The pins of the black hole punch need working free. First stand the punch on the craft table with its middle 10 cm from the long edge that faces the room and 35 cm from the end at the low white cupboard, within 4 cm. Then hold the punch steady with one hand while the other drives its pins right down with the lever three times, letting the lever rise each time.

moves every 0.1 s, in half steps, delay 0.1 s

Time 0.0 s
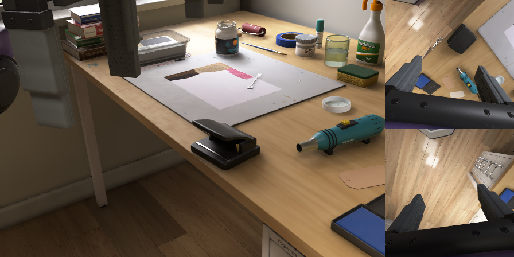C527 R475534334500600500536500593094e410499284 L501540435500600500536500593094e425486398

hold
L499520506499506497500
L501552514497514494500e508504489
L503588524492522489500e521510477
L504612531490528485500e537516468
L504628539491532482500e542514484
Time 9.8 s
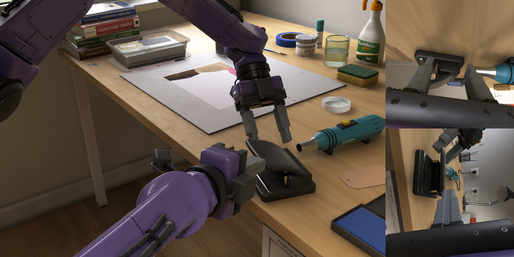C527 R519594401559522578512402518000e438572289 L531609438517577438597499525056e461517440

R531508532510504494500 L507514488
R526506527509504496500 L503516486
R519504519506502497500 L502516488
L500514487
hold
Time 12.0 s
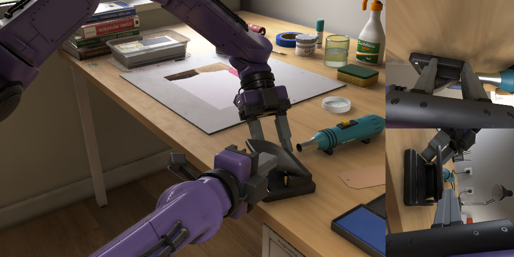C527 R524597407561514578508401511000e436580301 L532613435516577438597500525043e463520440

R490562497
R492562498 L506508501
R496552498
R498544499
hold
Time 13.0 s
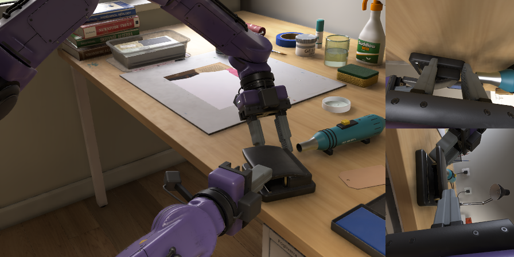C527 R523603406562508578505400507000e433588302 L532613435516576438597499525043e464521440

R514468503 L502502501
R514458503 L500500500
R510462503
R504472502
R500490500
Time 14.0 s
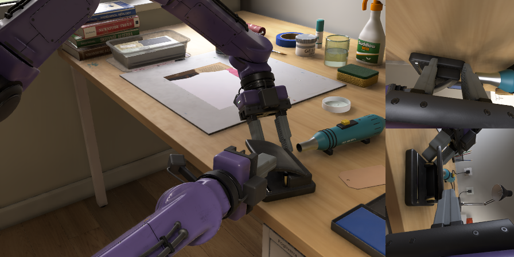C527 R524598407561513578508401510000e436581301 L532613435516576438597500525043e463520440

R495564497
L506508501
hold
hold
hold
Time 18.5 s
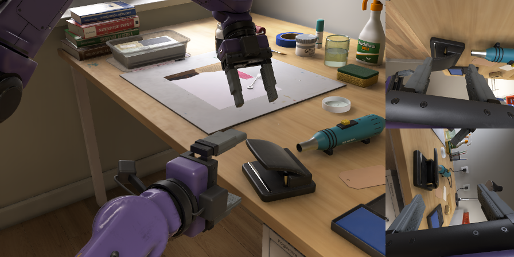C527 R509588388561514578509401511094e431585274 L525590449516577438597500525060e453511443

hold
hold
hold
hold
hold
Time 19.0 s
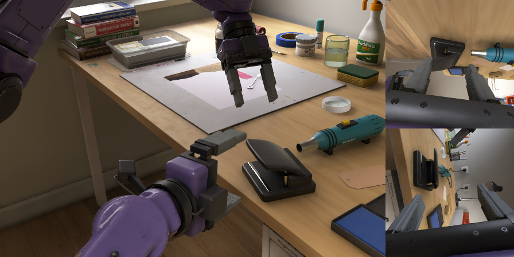C527 R509588388561514578509401511094e431585274 L525590449516576438597500525060e453511443

done
